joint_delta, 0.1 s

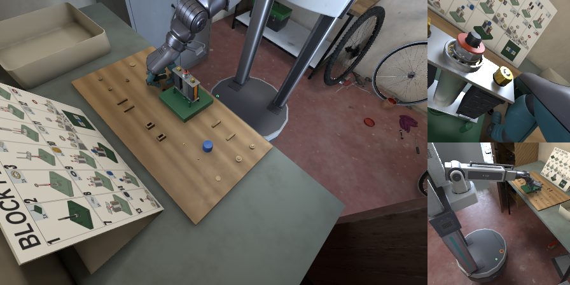R joints 11 72 71 -13 -35 20, 674 -135 834, 2 0 -100, 92 -40 2, 4, tips 18 31 104, 18 64 105, 6 36 87, -9 32 78, -18 32 70. Torso joints 704. Base. Camera 1009 247 1325, -46 -21 -86, -57 81 11

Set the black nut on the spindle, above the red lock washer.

R499496502498502497501t499500500i500500500m500500500r500500499l500500500 B500500500
